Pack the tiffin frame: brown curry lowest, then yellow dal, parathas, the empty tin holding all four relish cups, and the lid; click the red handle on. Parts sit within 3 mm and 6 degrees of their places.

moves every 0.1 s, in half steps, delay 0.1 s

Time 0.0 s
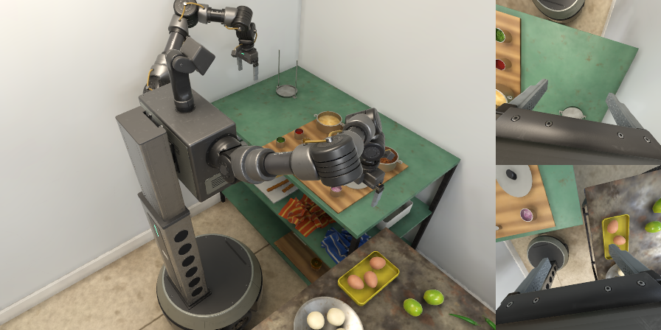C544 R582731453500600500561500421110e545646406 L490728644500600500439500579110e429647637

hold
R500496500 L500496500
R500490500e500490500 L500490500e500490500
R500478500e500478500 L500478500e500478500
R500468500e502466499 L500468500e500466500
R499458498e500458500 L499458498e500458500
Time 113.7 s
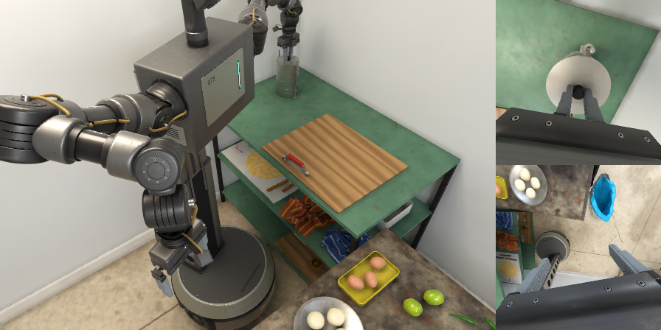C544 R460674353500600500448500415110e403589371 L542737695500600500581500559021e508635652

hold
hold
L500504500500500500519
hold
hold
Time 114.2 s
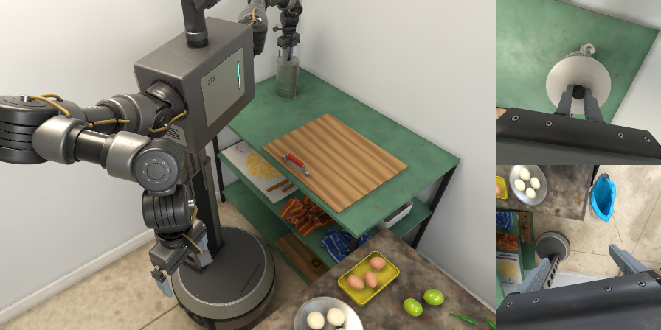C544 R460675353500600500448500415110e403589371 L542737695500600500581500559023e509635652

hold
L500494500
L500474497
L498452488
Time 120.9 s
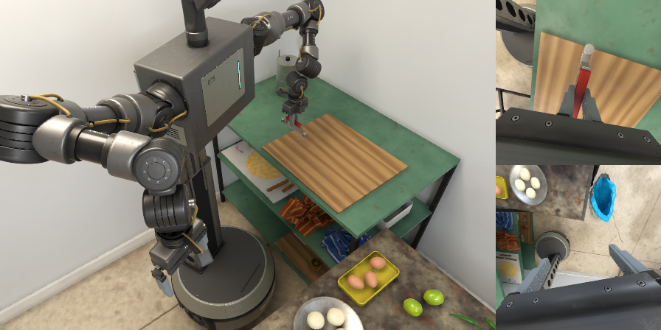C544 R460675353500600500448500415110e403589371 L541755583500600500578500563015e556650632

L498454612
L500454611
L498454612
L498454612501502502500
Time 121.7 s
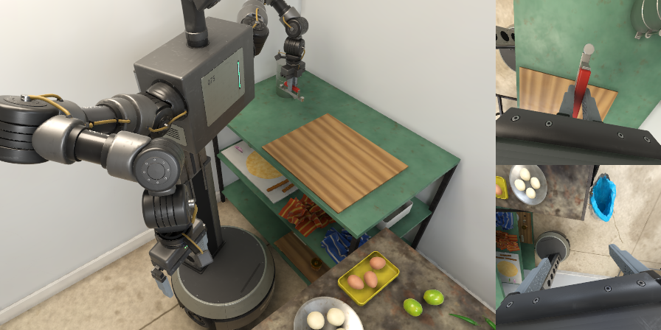C544 R460675353500600500448500415110e403589371 L541737627499600499579501561015e507624651

L500454611
L501452612500502500500
L500452611e475474492
L498454612
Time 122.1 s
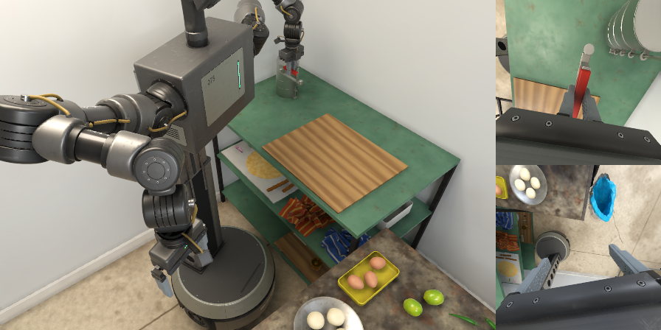C544 R460675353500600500448500415110e403589371 L542728648500600499580501560015e498616650

L499458613
L498464615
L499476616501502502500
L499488616
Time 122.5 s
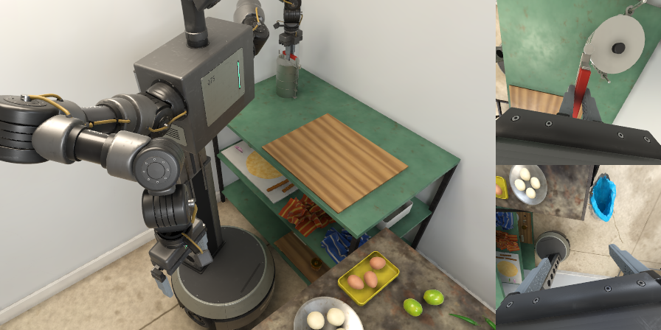C544 R460674353500600500448500415110e403589371 L542720670500600499580501560015e497613649

L501498609502502499500
L501500599
L500500577
L497500552
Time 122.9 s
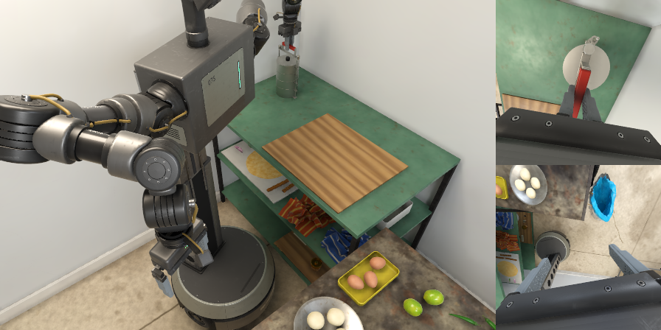C544 R460674353500600500448500415110e402589371 L543719691500600499581500559015e505616649

L498498525
hold
hold
L499500498
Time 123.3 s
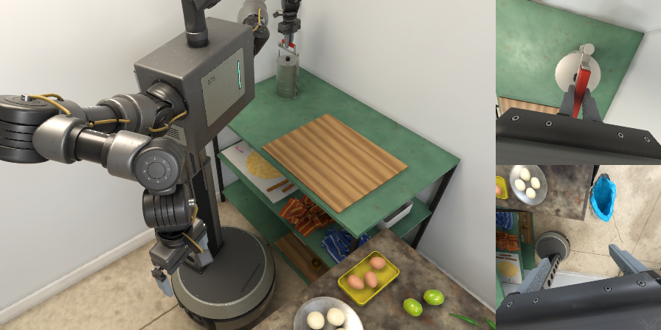C544 R460674353500600500448500415110e403589371 L543719696500600500581500559015e509618649

hold
L498506501498500501500
L500514500
L500520497497500500500
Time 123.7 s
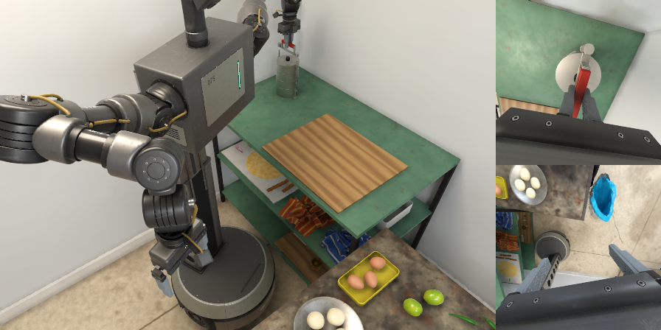C544 R460674353500600500448500415110e403589371 L542720696500600499581501559015e509619649

L500524497
L499524498
L498524501
L498524501
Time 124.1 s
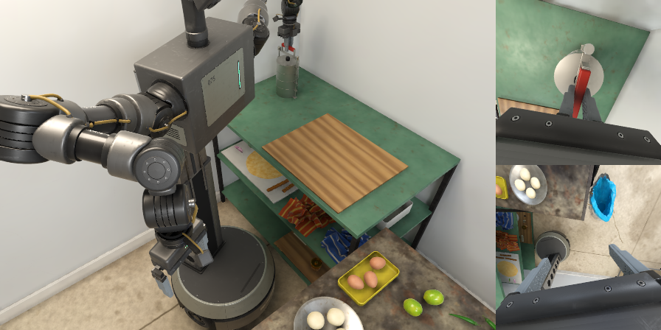C544 R460674353500600500448500415110e403589371 L542724695500600498581501559015e510622650

L500526500
L500524500
L499528498498500501500
L500532500
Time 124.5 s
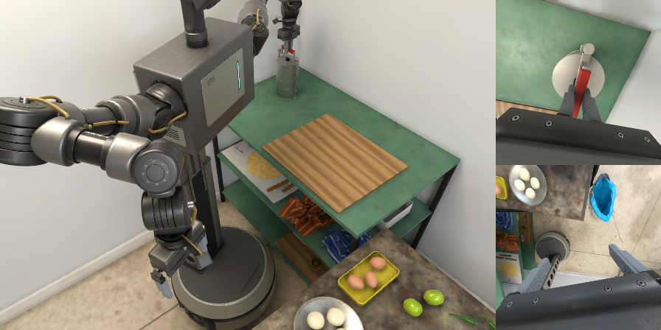C544 R459675352500600500448500415110e402589371 L542727695501600499581500559015e510624650

L500532500
hold
L500530500
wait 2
L500518500
L500506500
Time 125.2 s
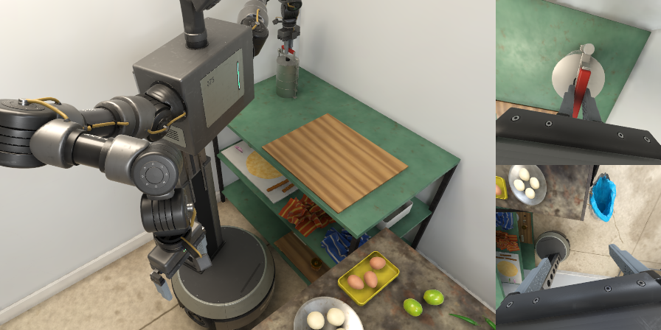C544 R459675352500600501448501415110e403589371 L542727695501600499581500559015e511625651

L500500500
L498498501
L497496500
hold
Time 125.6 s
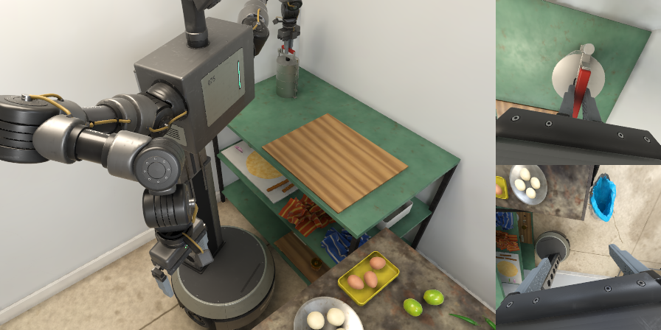C544 R460674353500600500448500415110e403589371 L542727696500600499581501559015e510624650

hold
hold
L497498500498500501525
hold
L499480498
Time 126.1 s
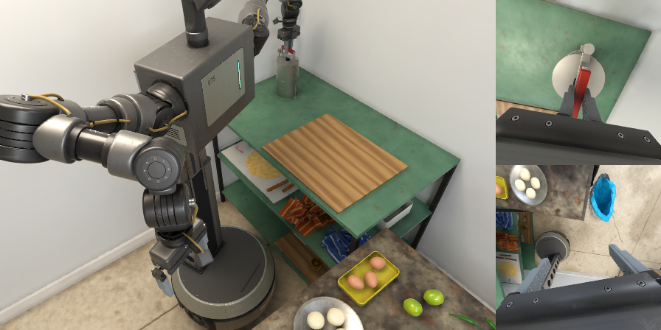C544 R460674353500600500448500415110e403589371 L542727695500600499581501559015e510624650

L500458500
L505428506
L510412515
L521416534
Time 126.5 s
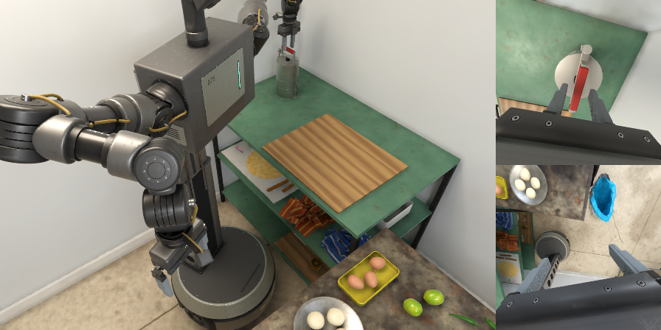C544 R460674353500600500448500415110e403589371 L542720696500600498581501559040e510619650

L529438549
L532462549
L524478537
L515490521
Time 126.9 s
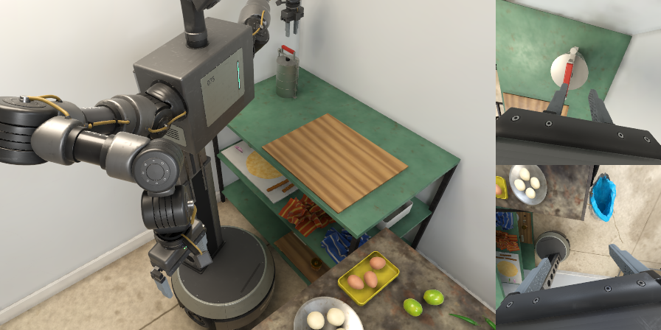C544 R460675353500600500448500415110e403589371 L547706703499600498581501559040e519617647

L504496507
hold
hold
hold
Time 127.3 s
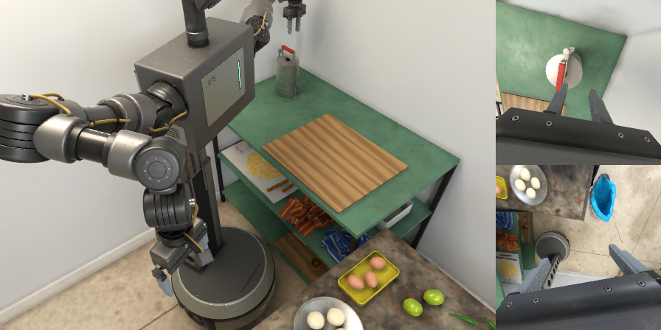C544 R460674353500600500448500415110e403589371 L549705706499600498581502559040e523619647

hold
hold
hold
hold
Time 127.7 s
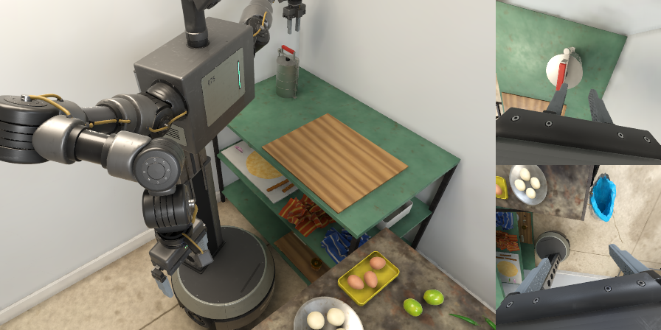C544 R460674353500600500448500415110e403589371 L549705706499600498581502559040e523619647

hold
hold
hold
hold
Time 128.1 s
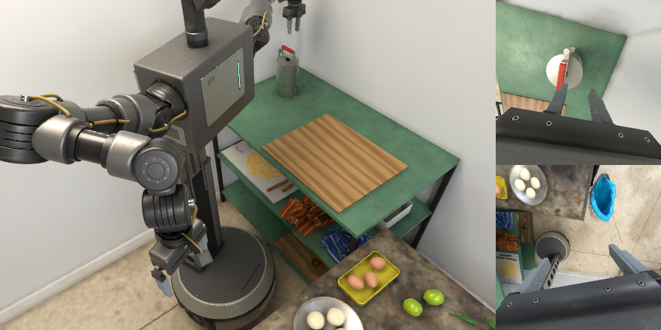C544 R460675353500600500448500415110e403589371 L549705706500600498581501559040e523619647

hold
hold
hold
hold
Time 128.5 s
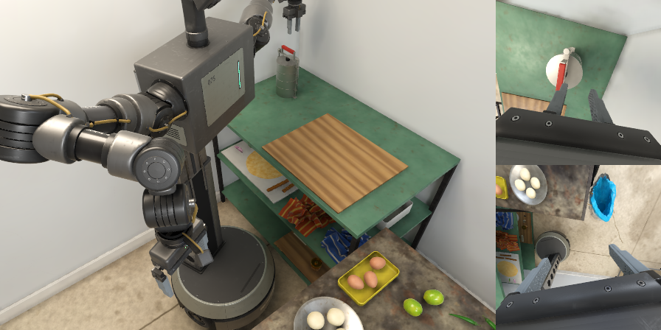C544 R460674353500600500448500415110e403589371 L549705706499600498581502559040e523619647

done
